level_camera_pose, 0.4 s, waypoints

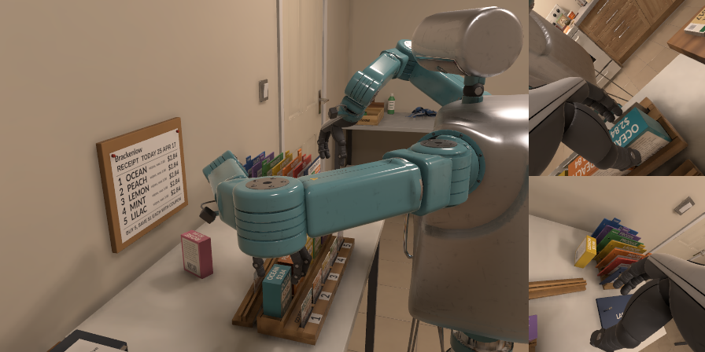R 177 322 1157, 0 100 0, -41 0 91, 68, tips 15 5 124, 21 88 125, 4 88 125. L 15 442 756, 2 100 4, -94 0 34, 55, tips 15 -11 125, 21 -81 126, 4 -82 125. Base. Camera 1406, -1 30 95, 100 3 0
R544581539500600500459500591068t500500500i500500500m500500500 L504610439502600504406500534055t500500500i500500500m500500500 B500500500

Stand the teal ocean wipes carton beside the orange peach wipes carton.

Ri500500501 L498594445501600503402501517055
